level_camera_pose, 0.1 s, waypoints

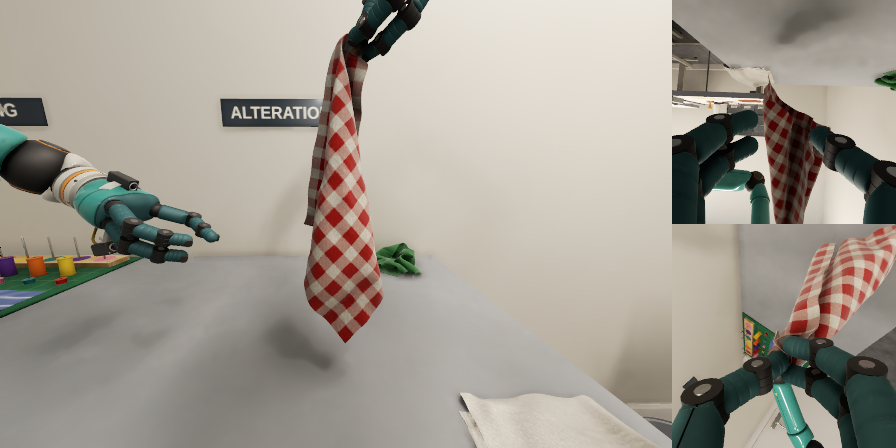R 32 -161 302, -60 73 33, 24 56 -79, 0, tips 0 -5 142, 12 8 145, -12 4 144. L -198 84 301, 90 42 -8, 9 0 100, 40, tips 0 29 146, 12 -28 147, -12 -28 146. Base. Head 0 11. Camera 1020, 0 20 98, 100 0 0
R508460325440573533524556421000t500500500i500500500m500500500 L451521325590542492509500600040t500500500i500500500m500500500 B500500500 E500500

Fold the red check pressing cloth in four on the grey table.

R509460325436573525534556424000t500519489i500484492m500487493 L453519326589544494507500600041t500501500i500499500m500499500 E499502
